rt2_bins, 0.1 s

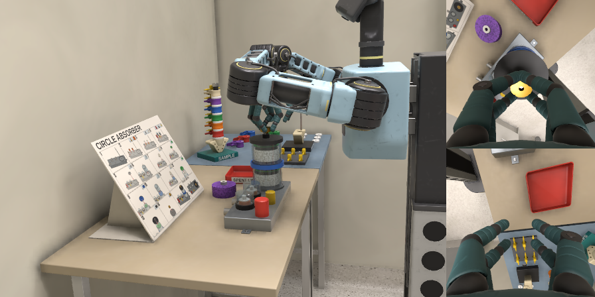R 363 -299 219, 1 1 -100, 99 -11 1, 33, tips 19 -25 131, 19 25 131, -19 25 131, -19 -25 131. L 368 -68 228, 0 0 -100, -75 -66 0, 0, tips 20 2 127, 19 -5 128, -19 -12 130, -19 15 131. Base. Camera 68 1327 506, 29 -93 -23, -96 -29 -5

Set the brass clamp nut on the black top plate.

0 128 128 128 128 128 128 178 128 128 128 128 128 128 128 128 128 128 128 128 128 128 128 128 128 87 255 128 128 128 128 128 128 128 128 128 128 128 128 128 128 128
